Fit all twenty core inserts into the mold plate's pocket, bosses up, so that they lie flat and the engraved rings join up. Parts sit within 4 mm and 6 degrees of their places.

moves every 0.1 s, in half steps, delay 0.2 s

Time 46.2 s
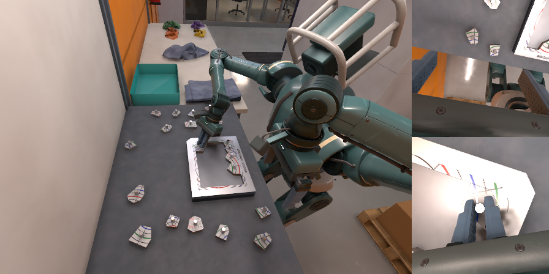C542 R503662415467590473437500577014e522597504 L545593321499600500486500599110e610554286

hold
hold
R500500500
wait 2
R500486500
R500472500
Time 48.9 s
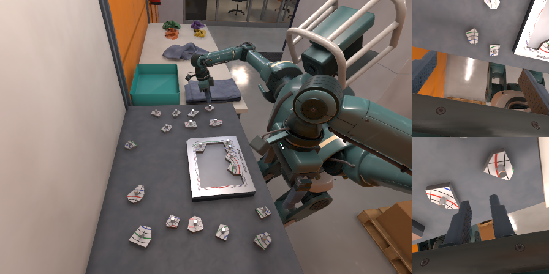C542 R515650492534594495513501599026e560597535 L545592321499600500486500599110e610554286

R501530512
R500522504
R500512500500500500500
hold
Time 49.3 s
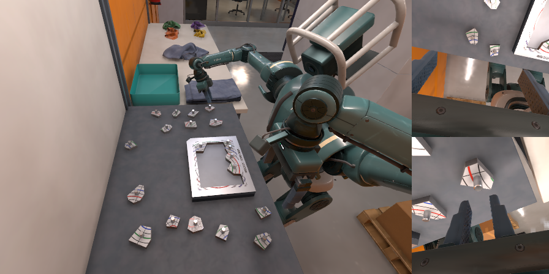C542 R516656500541591491522500598026e562599535 L545592321499600500486500599110e610554286

hold
hold
R500512498
R500524498
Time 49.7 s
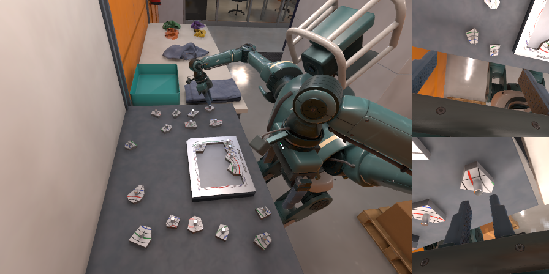C542 R516658500541591491522500598026e562599535 L545593321499600500486500599110e610554286

R500530498e494498498
R500530498e492498497
R500524500e494500500
R500516500e496502502
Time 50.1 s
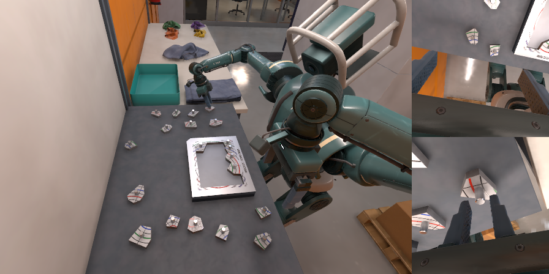C542 R516663500541591491522500598026e561599535 L545592321499600500486500599110e610554286

Re498500502
hold
hold
R500500502500500500474
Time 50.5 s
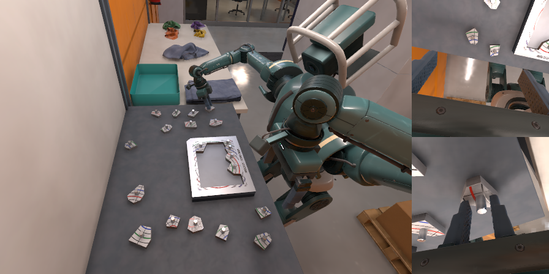C542 R516666500541591491521500598026e561599535 L545593321499600500486500599110e610554285

hold
R500500500
hold
hold
hold
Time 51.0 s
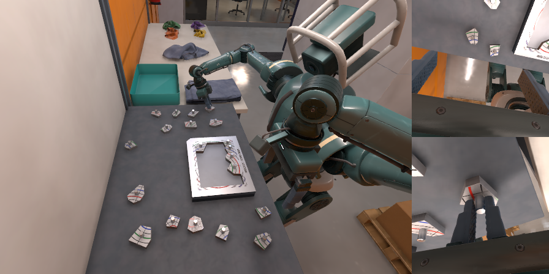C542 R516666500541591491521500598013e561599535 L545593321499600500486500599110e610553285

R500492500
R500478500
R500460498
R500442496500502500500
R499434482500510498500
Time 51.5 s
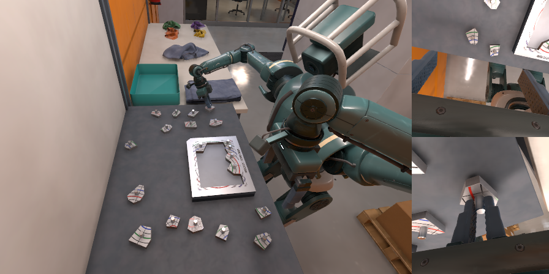C542 R516664500541591491522500598013e561599535 L545593321499600500486500599110e610553285

R496436464500524498500
R492452437500542500500
R488472411500560500500
R487486393498572500500
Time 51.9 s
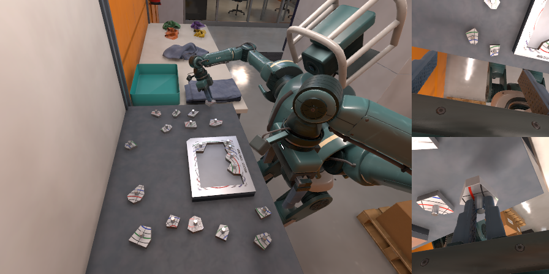C542 R516651496540591487530500595013e562597535 L545592321499600500486500599110e610553285

R486494385498578500500e488492493
R486498381498580500500e484490493
R484498379498582500500e475490488
R484498381498582500500e469488486
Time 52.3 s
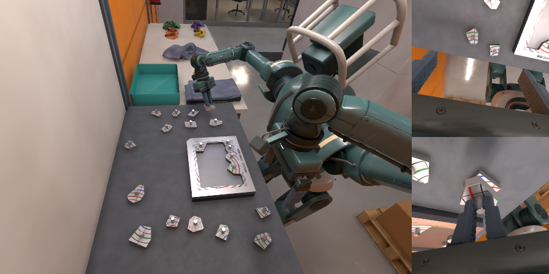C542 R513647474528591470573500568013e559596534 L545593321499600500486500599110e610553285

R486498387498578500500
R488498391496574500500
R487498397496570500500
R489500401498568500500
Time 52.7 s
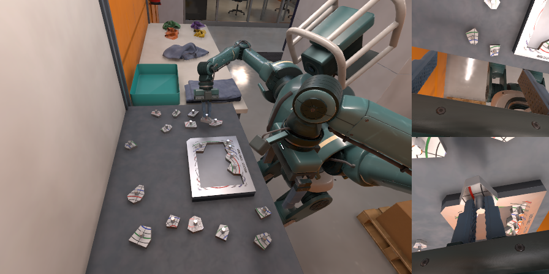C542 R510647448506591460599500513013e551593530 L545592321499600500486500599110e610554286

R489500401498566500500e419464430
R489498403498564500500
R489498405500564500500
R490498409500560502500
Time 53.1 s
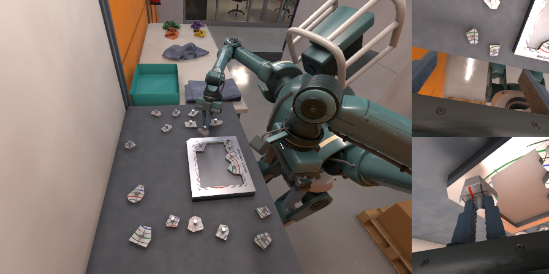C542 R507647426485591462593500462013e536588519 L545592321499600500486500599110e610554286

R491502423498552502500
R496510446498536500500
R496518470498522500500e478502448
R497528488e490506477
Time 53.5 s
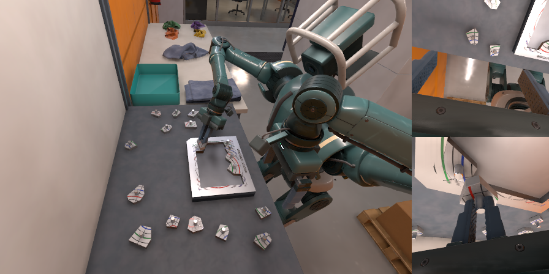C542 R505648407469591473567501426013e519582496 L545593321499600500486500599110e610554286

R500532498
R502526502
R502516502
R500508500
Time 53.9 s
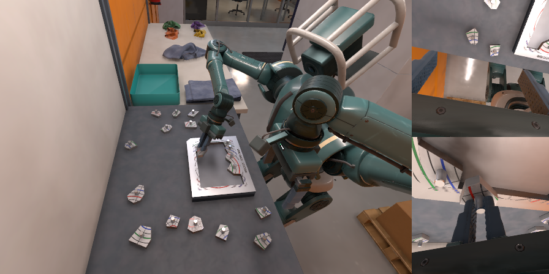C542 R504654403466591475560500420013e515584489 L545593321499600500486500599110e610554286

hold
hold
R500502500
R498506500500502500500
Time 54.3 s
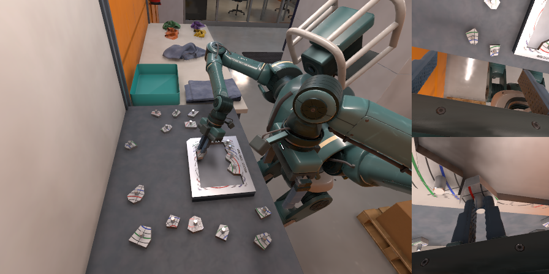C542 R504656403466591475560500420013e515585489 L545592321499600500486500599110e610554286

R498510500
R498510500
R498514500
R498516502
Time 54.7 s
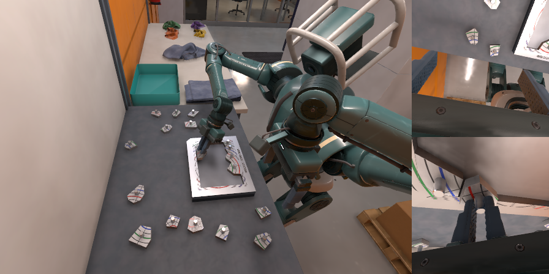C542 R504658403466591475559500419013e515586488 L545593321499600500486500599110e610554286

R498514502
R498510502
R500506502
hold
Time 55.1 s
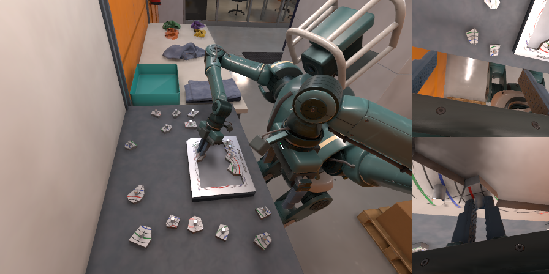C542 R503661403466591475559500419013e514588488 L545593321499600500486500599110e610554286

hold
R500506502500500500513
hold
hold
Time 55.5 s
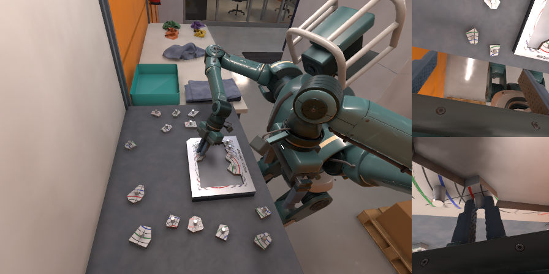C542 R503661403466591475559500420013e514588488 L545593321499600500486500599110e610554286

hold
hold
hold
R500486500
R500472500
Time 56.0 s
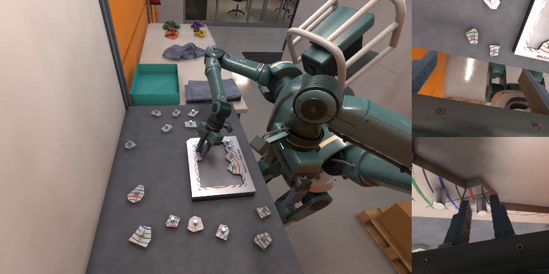C542 R503662403466591475559500419026e514589488 L545593321499600500486500599110e610554286

R502460504502500498500
R503452510e511466513
R510454529504502494500
R517466549507502488500
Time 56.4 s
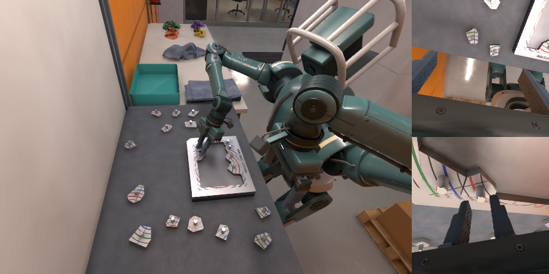C542 R503655404467591476559500419026e515586489 L545592321499600500486500599110e610554286

R521482574511502485500
R528496594515502481500
R533502605515502479500e549502572
R533504609516502477500e557504576
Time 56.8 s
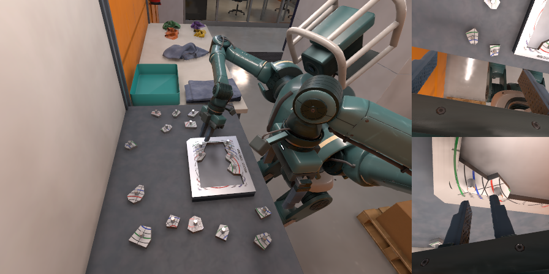C542 R507649417475595482558500419026e521581498 L545593321499600500486500599110e610554286

R534504611518504475500e559510572
R534502613518504475500e563518569
R534502611518502477500e566520563
R533506609516502477500e566524555
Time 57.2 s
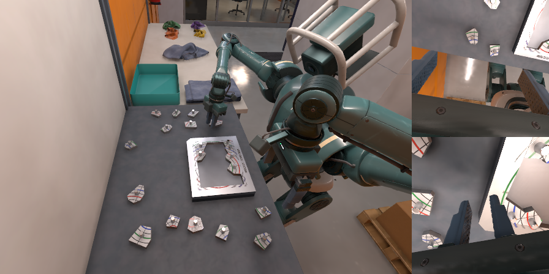C542 R515649441492599494556500417026e533582515 L545593321499600500486500599110e610554286

R528514592513504479500
R523524576513504483500
R515532551511502489500
R508534531506500494500
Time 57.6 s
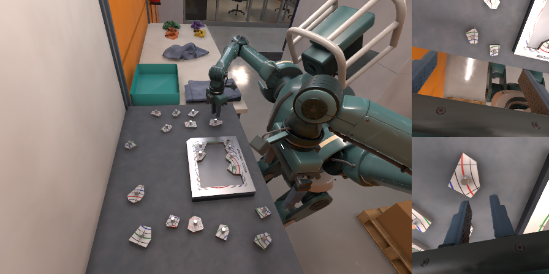C542 R522651462508600504554499416026e547588528 L545592321499600500486500599110e610554286

R503530514
R502522504
R500510500
hold
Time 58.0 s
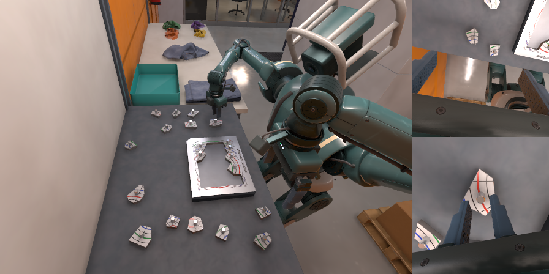C542 R524658468512599507554500416026e551592530 L545592321499600500486500599110e610554286

hold
R500500500
R500502500
R500514500
R498526500
R498532500
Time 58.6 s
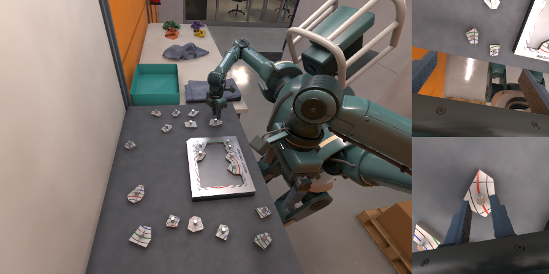C542 R523659468512599508554500416026e551592530 L545593321499600500486500599110e610554286

R500530500
R500524500
R500514500
R500506500
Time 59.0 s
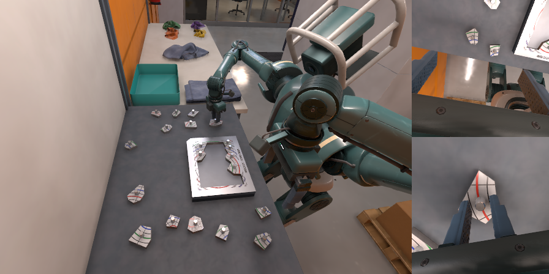C542 R523665468512599508554500416026e550594530 L545593321499600500486500599110e610554286

hold
hold
R500500500500500500474
hold
hold
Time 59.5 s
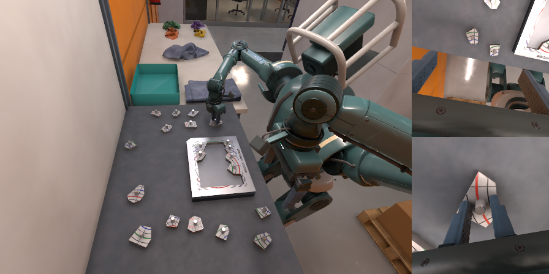C542 R523667468512599508554500416026e549594529 L545593321499600500486500599110e610554286

hold
hold
hold
R500492500
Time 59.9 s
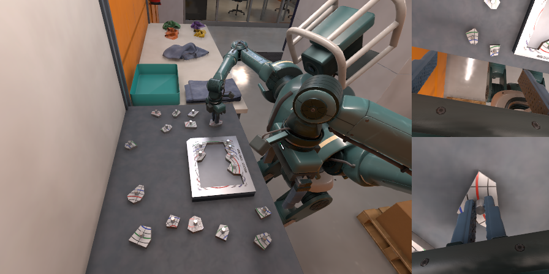C542 R523667468512599508554500416013e549594529 L545593321499600500486500599110e610554286

R500478500
R500456498500498500500
R500436496500496500500e506478500
R503430484500486500500e494470494
R506434468500468500500
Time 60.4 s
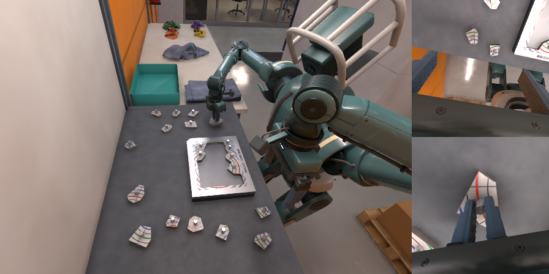C542 R523662468512599508555500416013e550593530 L545592321499600500486500599110e610554286

R508450448500448500500
R509472430500428500500
R512488417500414500500e423462430
R514496411500410500500e421464418
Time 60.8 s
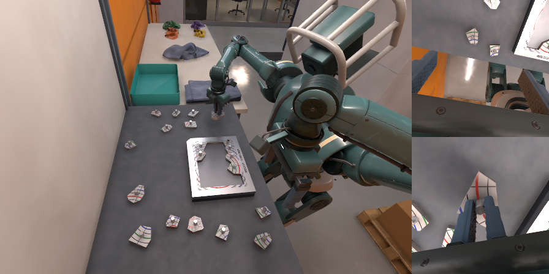C542 R524649461510599510573500431013e545586526 L545592321499600500486500599110e610554286

R514498409500406500500e426472411
R514498409500406500500e434480407
R514498409498408500500e444484406
R514498409498406500500e452488406
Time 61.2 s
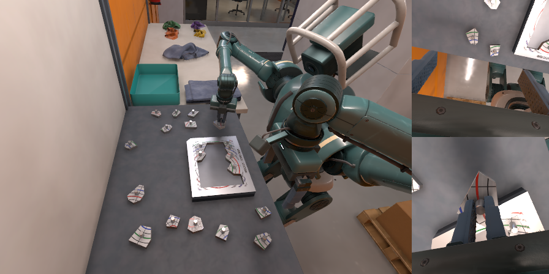C542 R527647442501599515600500494013e528579508 L545593321499600500486500599110e610554286

R514498407498406500500e460494407
R514498407498406500500e468500408
R514498409500406500500e474502412
R514498409500406502500e480504416
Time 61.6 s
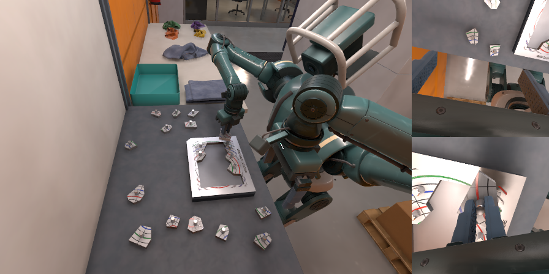C542 R530647422492599511579500561013e517576487 L545593321499600500486500599110e610554286

R514496407498404500500e487506421
R514496409498406500500
R514498409498406500500
R514498411498406502500
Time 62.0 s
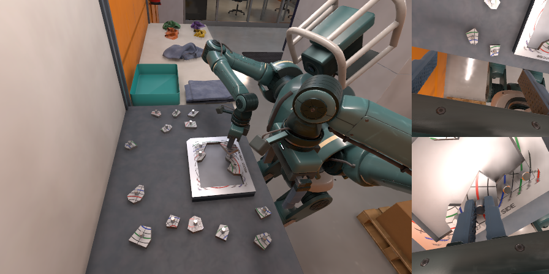C542 R533647401487599503518500598013e512577468 L545593321499600500486500599110e610554286

R514496415498410502500
R513496425500420500500
R508502442500438500500
R505510462498460502500
